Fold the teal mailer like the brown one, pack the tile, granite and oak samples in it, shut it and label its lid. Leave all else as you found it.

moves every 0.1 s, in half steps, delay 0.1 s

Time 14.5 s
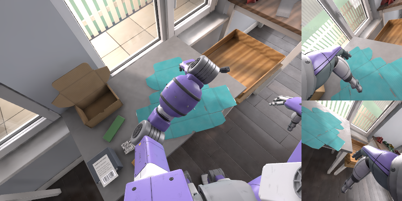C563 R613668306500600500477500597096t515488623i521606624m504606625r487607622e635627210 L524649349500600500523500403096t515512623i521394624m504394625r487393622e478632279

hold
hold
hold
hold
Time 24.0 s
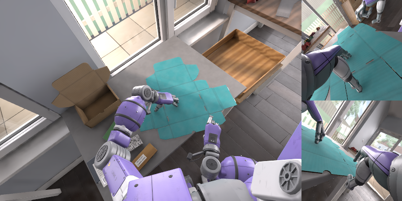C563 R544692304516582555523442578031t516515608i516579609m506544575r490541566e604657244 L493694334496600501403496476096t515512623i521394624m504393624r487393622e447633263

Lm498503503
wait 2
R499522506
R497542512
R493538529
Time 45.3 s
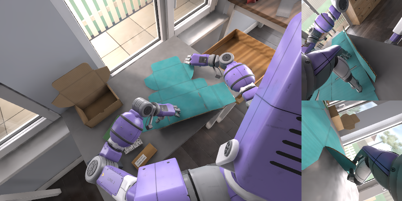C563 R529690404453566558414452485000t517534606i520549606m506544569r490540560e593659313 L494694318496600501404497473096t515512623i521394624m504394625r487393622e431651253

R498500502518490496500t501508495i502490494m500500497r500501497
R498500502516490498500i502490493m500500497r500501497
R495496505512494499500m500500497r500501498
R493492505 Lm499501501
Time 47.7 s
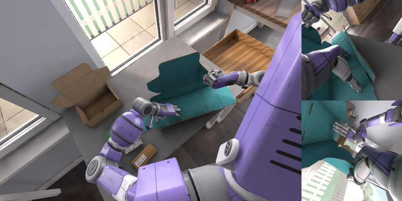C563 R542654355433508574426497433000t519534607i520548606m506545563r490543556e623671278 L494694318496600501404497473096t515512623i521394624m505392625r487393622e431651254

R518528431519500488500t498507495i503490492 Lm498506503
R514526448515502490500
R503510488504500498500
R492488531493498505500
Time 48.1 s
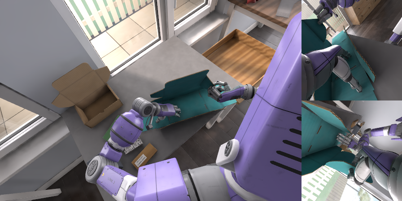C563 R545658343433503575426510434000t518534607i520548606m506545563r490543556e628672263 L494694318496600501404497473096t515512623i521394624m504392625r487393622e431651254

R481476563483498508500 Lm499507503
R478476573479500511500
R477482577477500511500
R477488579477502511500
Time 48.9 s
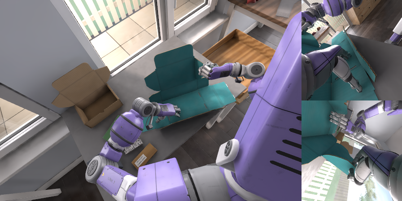C563 R536655373434515573425479437000t518534607i520548606m506545563r490543556e614671290 L494694318496600501404497473096t515512623i521394624m504393625r487393622e431651254

R487512544489506505500
Lm499508503
R500502504
hold
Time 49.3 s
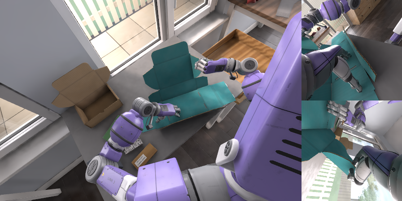C563 R535656378435517574425474439000t517534607i520548606m506545563r490543556e610670294 L494694318496600501404497473096t515512623i521394624m503393625r487393622e431651254

Lm500508503
hold
R498502502t499505496i502492494
R497508506498502500500t500502499i501497498 L496522496
R497514510496504500500t500499500i500501500 L496520498m501508503
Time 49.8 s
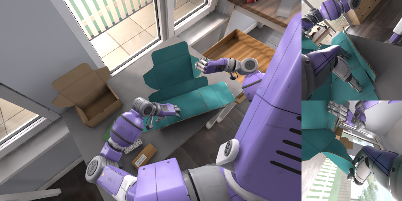C563 R535657378435517574424474440000t517534607i520548606m506545563r490543556e610670294 L494694318496600501404497473096t515512623i521394624m503393625r487393622e431651254

R500514514496504500500t500498500
R506512515496502500500t500498500i499502501
R516506516496502500500t500498500i499502501 Lm500507502
R524502513496502500500t501495500i499507501m500500502r500499501
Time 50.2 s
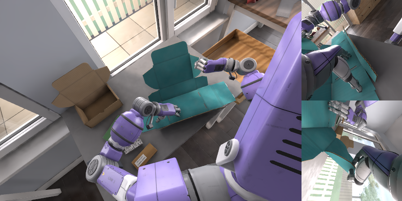C563 R536659381436519575423473442001t517532607i520550607m506545563r490543556e609670294 L495694318496600501404496473096t515512623i521394624m504394626r487393622e431651254

R533496508t500490498i498515500r500499505e522490501
R534496502496500498500t499485500i498519500m500499507r500499505
R528504495487498493500t497487504i497519500m500500506r500499505
R515514488475496489500t498490506i498514501m500500506r500499505
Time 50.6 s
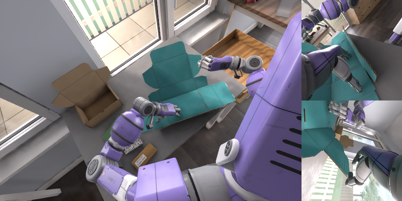C563 R543659381437524574423471443026t516516608i517571607m506544569r490542561e615668294 L495694318496600501404496473096t515512623i521394624m504394625r487393622e431651254

R509520487468496486500t499495503i499508501m500500505r500499504
R508522485466496486500t500500499r500499503
R508520485466494486500t501503496
R508520485466494486500
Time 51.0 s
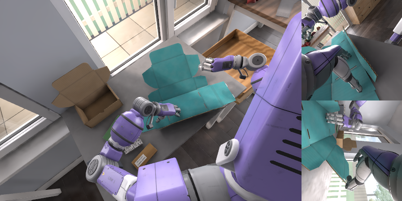C563 R545664378438546564422466448033t515513609i516579608m506544574r490540566e620664297 L495694318496600501404496473096t515512623i521394624m504394625r487393622e431651254

R509522489468494486500
R511524489468494486500
R511524489466494486500
R513524488466496486500
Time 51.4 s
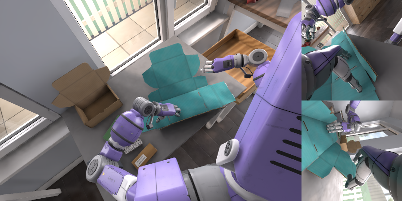C563 R547669374442565548420463453031t516515608i516579608m506544574r490540566e622659300 L495694318496600501404496473096t515512623i521394624m504394625r487393622e431651254

R513526490466496486500
R511530491468496488500
R511538491473496489500
R509548489479496490500
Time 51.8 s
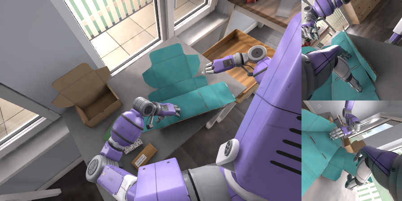C563 R550676371447579531418460459031t516515608i516579608m506544574r490540566e622657304 L495694318496600501404496473096t515512623i521394624m504394625r487393622e431651254

R507560489
R505566491
R504546496
hold
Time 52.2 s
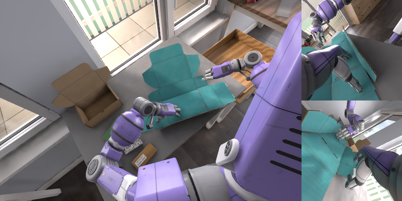C563 R551687369448581526417460460031t516515608i516579608m506544574r490540566e621659302 L495694318496600501404496473096t515512623i521394624m504394625r487393622e431651254

R500502502
hold
R497504506
R483522528498498500500
R467540548
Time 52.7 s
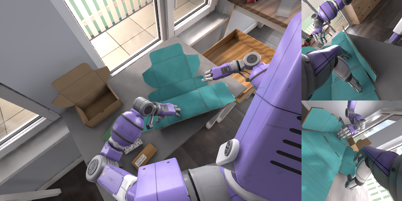C563 R550689371448582526417460460031t516515608i516579608m506544574r490540566e618659304 L495694318496600501404496473096t515512623i521394624m504394625r487393622e431651254

R456534533500498500500
R456512505
R470488485e505502495
R485472478
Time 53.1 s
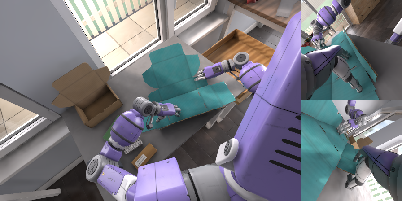C563 R542692374448581525418460459031t516515608i516579608m506544574r490540566e612659307 L495694318496600501404496473096t515512623i521394624m504394625r487393622e431651254

R493464473 Lm500507503
R488464467
R482464464
R476466465t499500500
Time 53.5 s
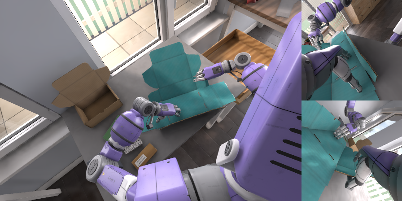C563 R540685367448582526418461460032t516515608i516579608m506544574r490540566e617660304 L495694318496600501404496473096t515512623i521394624m504394625r487393622e431651254

R468470468
R460478468
R452494469t500501500 Lm499506502
R448506470
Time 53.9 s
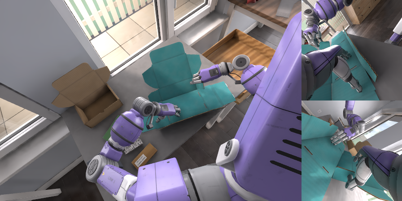C563 R532680360448582526418460459032t515514608i516579608m506544574r490540566e617661302 L495694318496600501404496473096t515512623i521394624m504394625r487393622e431651254

R447518480
R448524490 Lm500506502
R454530499
R460534505
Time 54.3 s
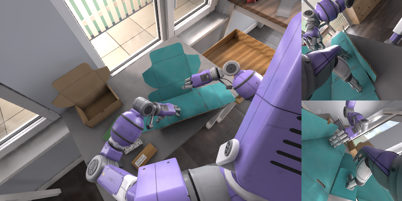C563 R523683357448582526418460459031t515515608i516579608m506544574r490540566e613663302 L495694318496600501404496473096t515512623i521394624m504394625r487393622e431651254

R471532509
R481524510
R505494507
R532462502
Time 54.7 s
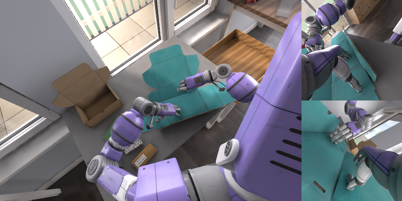C563 R518688359448582525418460459031t515515608i516579608m506544574r490540566e607665303 L494694318496600501404496473096t515512623i521394624m504393625r487393622e431651254

R561452509
R580460515496498500500 Lm500507503
R575476503484498504500
R567488486473498507500
